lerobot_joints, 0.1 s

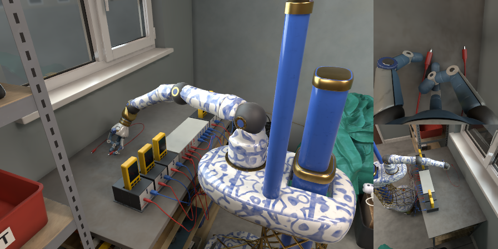R joints 21 83 28 39 11 52 -9, 755 7 774, 29 54 -79, 94 -32 12, 24, tips 0 -35 140, -18 -10 95, -3 2 144. Torso joints 528. Base. Camera -129 816 1501, 42 -78 -47, -89 -46 -4
{"j1.pos": 20.9, "j2.pos": 83.3, "j3.pos": 28.5, "j4.pos": 39.4, "j5.pos": 11.4, "j6.pos": 52.2, "j7.pos": -8.7, "grip.pos": 17, "thumb_x.pos": 0.0, "thumb_y.pos": -35.4, "thumb_z.pos": 139.6, "index_x.pos": -18.0, "index_y.pos": -10.2, "index_z.pos": 95.2, "middle_x.pos": -3.3, "middle_y.pos": 1.8, "middle_z.pos": 144.3, "t1.pos": 527.8, "forward.pos": 0.0, "left.pos": 0.0, "turn_left.pos": 0.0}

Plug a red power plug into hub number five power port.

{"j1.pos": 20.2, "j2.pos": 84.8, "j3.pos": 28.6, "j4.pos": 36.0, "j5.pos": 10.9, "j6.pos": 55.2, "j7.pos": -9.8, "grip.pos": 17, "thumb_x.pos": 0.0, "thumb_y.pos": -35.4, "thumb_z.pos": 139.4, "index_x.pos": -17.9, "index_y.pos": -9.9, "index_z.pos": 95.6, "middle_x.pos": -3.2, "middle_y.pos": 1.7, "middle_z.pos": 144.3, "t1.pos": 527.8, "forward.pos": 0.0, "left.pos": 0.0, "turn_left.pos": 0.0}
